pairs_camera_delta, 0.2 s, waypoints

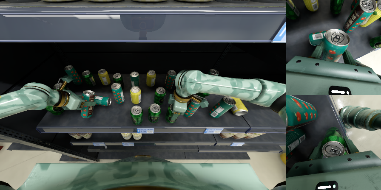R 159 86 490, 0 64 77, -26 74 -62, 65. L -289 32 512, 32 13 94, 84 42 -35, 57. Base. Head 0 50. Camera 525, 0 -64 -77

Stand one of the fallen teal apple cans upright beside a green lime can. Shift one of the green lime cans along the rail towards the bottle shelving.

R: position x=+0 y=-1 z=-1 grip=-10 | L: position x=-31 y=-7 z=-1 rotation rx=+9.0 ry=-6.2 rz=-14.4 grip=-10 | base forward=+0 left=+0 turn_left=+0.0 | head pan=-0.1 tilt=+0.0
